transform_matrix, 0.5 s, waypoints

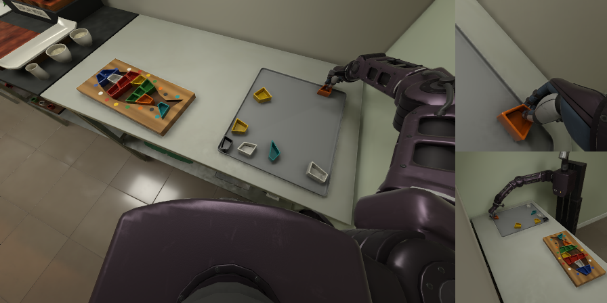R 677 -368 25, 6 -1 -100, 99 -13 6, 1, tips 13 31 105, 20 44 106, 5 45 105, -9 34 55, -18 33 50. Base. Camera 111 4 503, 41 5 -91, 11 -99 0
matrix: 0.131 0.990 0.055 0.677 0.991 -0.130 -0.008 -0.368 0.000 0.056 -0.998 0.025; gripper: 0.001; thumb: 0.013 0.031 0.105; index: 0.020 0.044 0.106; middle: 0.005 0.045 0.105; ring: -0.009 0.034 0.055; little: -0.018 0.033 0.050
base: 0.000 0.000 0.000

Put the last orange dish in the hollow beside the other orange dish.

matrix: 0.120 0.991 0.051 0.677 0.993 -0.120 -0.010 -0.369 -0.004 0.052 -0.999 0.050; gripper: 0.000; thumb: 0.014 0.048 0.098; index: 0.018 0.037 0.103; middle: 0.005 0.040 0.102; ring: -0.009 0.034 0.052; little: -0.017 0.033 0.048
